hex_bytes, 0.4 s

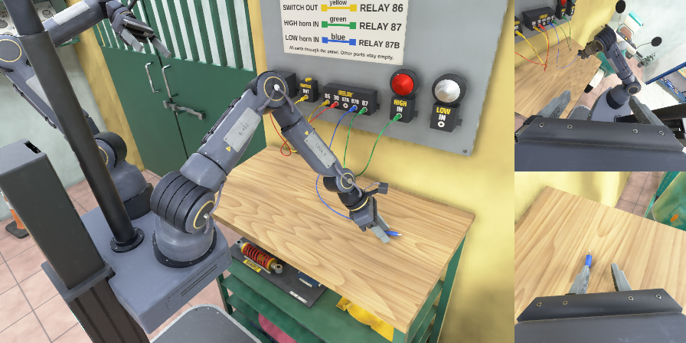R 280 751 755, 57 81 -15, -25 0 -97, 40. L -332 217 1033, 61 58 -54, -35 -41 -84, 110. Base. Camera 783, -7 54 84, 99 13 0

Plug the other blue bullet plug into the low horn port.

86271E84B800800800A28800800800800800800000800800800
